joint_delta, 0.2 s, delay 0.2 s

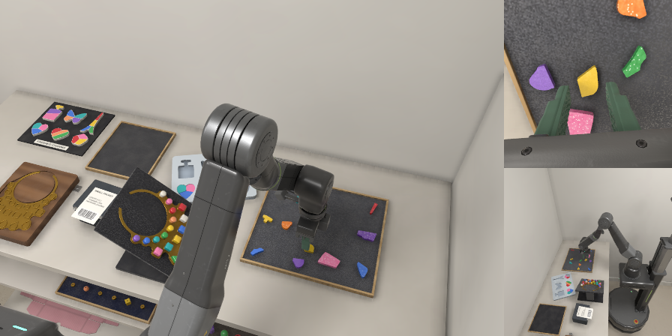R joints 13 47 89 0 44 -97, 530 -173 53, 0 0 -100, 100 -10 0, 36. Torso joints 509. Base. Camera -178 -249 1084, 65 21 -73, 29 -96 -2

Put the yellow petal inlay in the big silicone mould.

R500524503500473500500 B500500500
